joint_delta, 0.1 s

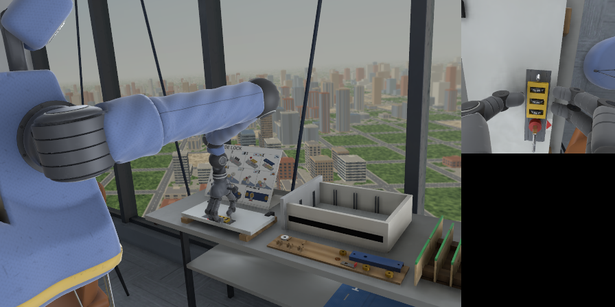R joints 94 0 -116 81 -64 6 -16, 770 179 53, 3 1 -100, -99 -15 -3, 44, tips 0 -34 159, 15 33 160, -15 33 161. Torso joints 738. Base. Camera -163 -959 684, 64 73 -23, 74 -67 -8

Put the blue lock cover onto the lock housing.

R503501502502498502501507t500497502i500504503m500504502
